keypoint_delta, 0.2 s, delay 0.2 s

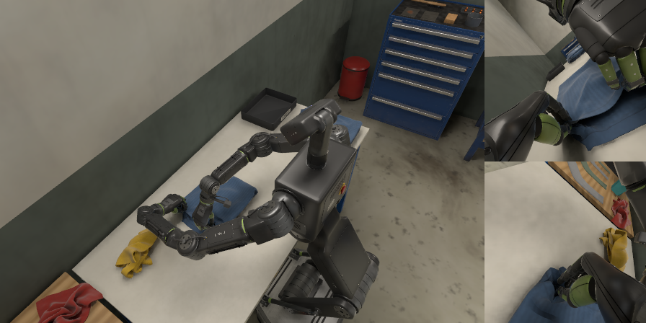R -210 1238 794, 15 97 21, -61 26 -75, 2, tips 14 37 124, 22 54 127, 4 55 125, -12 56 122, -28 57 110. L -341 1248 891, 22 93 30, -56 37 -74, 0, tips 15 -43 122, 20 -53 125, 4 -53 125, -12 -49 121, -28 -51 109. Base. Camera 1294, -4 73 69, 100 6 0

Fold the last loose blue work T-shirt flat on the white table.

R511481511497504494471505463t500491500i500512498m500510500r500510500l500510500 L499498500487509481507498507t500512502i500491500m500491501r500487500l500488500 B500500500
